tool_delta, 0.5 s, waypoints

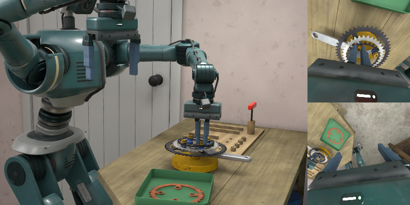R -91 132 996, 0 100 1, -74 0 -67, 110. L 155 389 1343, 0 100 0, -97 0 25, 12. Base. Camera 1339, 0 20 98, 100 -1 0

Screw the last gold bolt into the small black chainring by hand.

R500500501 L500499500500500619488 B500500500
